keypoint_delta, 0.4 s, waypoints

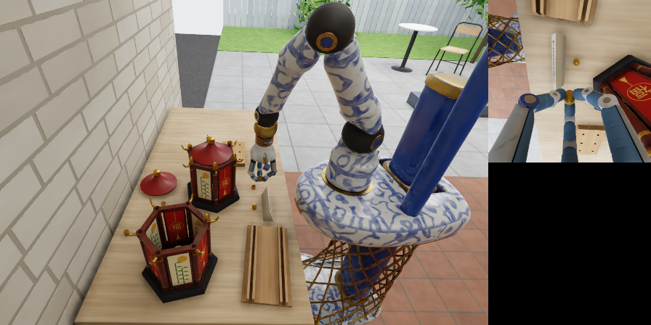R 87 636 769, 0 100 1, -90 0 43, 12, tips 0 -15 146, 12 7 146, -11 7 146. Base. Camera 765, 3 60 80, 100 -4 0

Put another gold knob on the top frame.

R484450411492499509511500488t500508496i491493494m512494494 B501499500
